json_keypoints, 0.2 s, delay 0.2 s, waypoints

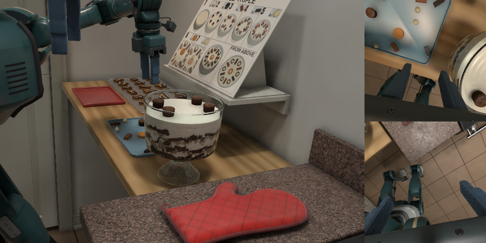R 280 -281 394, 0 1 -100, 0 -100 -1, 110. L 422 157 231, 8 3 -100, 44 -90 1, 46. Camera 391 -877 487, 12 93 -35, 99 -10 7
{"right": {"points": [279.9, -282.1, 514.3, 279.7, -216.1, 394.8, 279.9, -346.1, 393.7]}, "left": {"points": [413.2, 153.5, 350.9, 437.2, 127.1, 231.6, 407.8, 186.4, 231.0]}}

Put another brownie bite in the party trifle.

{"right": {"points": [279.9, -280.4, 514.2, 279.7, -215.4, 394.2, 280.0, -345.4, 394.2]}, "left": {"points": [405.6, 238.1, 293.6, 428.9, 212.3, 174.1, 399.3, 271.5, 173.8]}}
